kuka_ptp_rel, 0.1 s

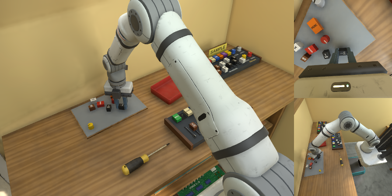R joints 0 52 86 0 42 43, 675 0 881, 0 1 -100, -69 -73 -1, 25. Torso joints 567. Base. Camera 3 267 1541, 65 -38 -66, -55 -83 -6

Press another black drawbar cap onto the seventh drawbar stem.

PTP_REL {A1 0.44, A2 -1.84, A3 1.20, A4 0.00, A5 0.63, A6 0.56}
GRIP(0.3)
